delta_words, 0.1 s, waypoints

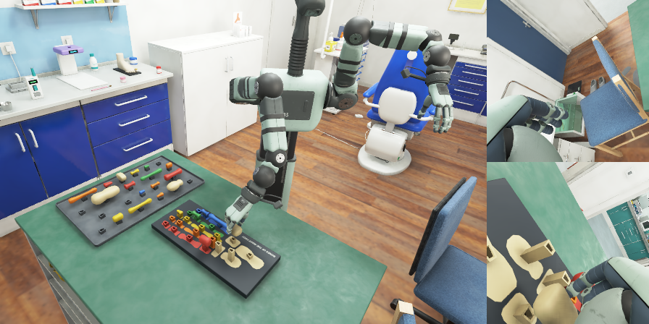R 6 712 705, -16 98 11, -70 -3 -71, 19, tips 13 17 104, 13 59 105, 6 38 53, -8 36 47. L 598 368 851, 0 100 0, -5 0 100, 81, tips 13 10 103, 18 -89 104, 3 -89 105, -11 -90 102. Base. Camera 796, 3 54 84, 100 -5 0

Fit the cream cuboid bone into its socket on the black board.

R left 1 down 7 tipaway 0 close 15t500514497i502487497m500499501r500500500 L left 1 up 1 away 1 tipaway 0 B500500500
